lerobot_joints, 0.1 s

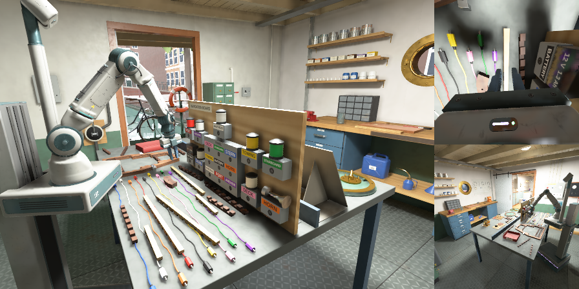R joints -26 35 23 114 -31 28 -53, 419 339 967, 12 8 -99, 83 55 14, 22. Torso joints 612. Base. Camera 590 -873 1348, 6 97 -25, 100 -7 -2
{"j1.pos": -25.6, "j2.pos": 35.1, "j3.pos": 22.9, "j4.pos": 113.8, "j5.pos": -31.1, "j6.pos": 28.5, "j7.pos": -52.7, "grip.pos": 20, "t1.pos": 611.5, "forward.pos": 0.0, "left.pos": 0.0, "turn_left.pos": 0.0}

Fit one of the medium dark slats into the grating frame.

{"j1.pos": -28.0, "j2.pos": 33.2, "j3.pos": 12.7, "j4.pos": 117.5, "j5.pos": -40.3, "j6.pos": 12.5, "j7.pos": -48.4, "grip.pos": 20, "t1.pos": 611.5, "forward.pos": 0.0, "left.pos": 0.0, "turn_left.pos": 0.0}
